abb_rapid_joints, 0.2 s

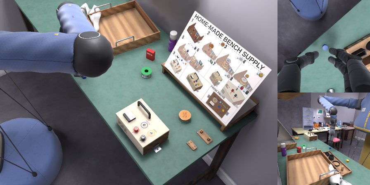R joints 95 24 -115 127 -65 -14 120, 547 -17 73, 7 7 -100, 35 93 9, 29, tips 0 -27 176, 15 25 178, -15 25 178. Torso joints 750. Base. Camera 609 -993 1159, 13 58 -80, 98 -22 0
MoveAbsJ [95.5,23.6,-114.9,126.7,-65.4,-14.1,120.4], vmax, fine, tool0;
g_MoveTo 29.3;
Set_thumb [0.0,-26.6,176.3];
Set_index [15.2,25.3,178.1];
Set_middle [-15.2,25.1,178.2];
Set_torso [750.2];
Set_base [0.0,0.0,0.0];

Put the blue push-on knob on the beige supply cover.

MoveAbsJ [94.1,22.3,-114.8,124.8,-65.3,-12.4,119.1], vmax, fine, tool0;
g_MoveTo 29.6;
Set_thumb [0.0,-26.9,176.4];
Set_index [15.2,25.6,178.1];
Set_middle [-15.2,25.4,178.3];
